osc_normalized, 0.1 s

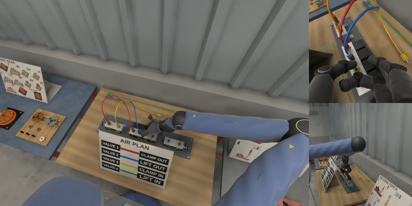R 574 63 107, 11 56 -82, 88 -43 -18, 1, tips 0 -20 169, 15 31 178, -15 -25 119. Base. Camera 195 -135 1063, 52 19 -84, 33 -94 -1

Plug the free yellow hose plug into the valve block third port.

[0.077, -0.013, 0.006, -0.145, 0.016, -0.032, 0.99, 0.000, 0.000, 0.000, 0.000, 0.000, 0.000, 0.000, 0.000, 0.000, 0.000, 0.000, 0.000]
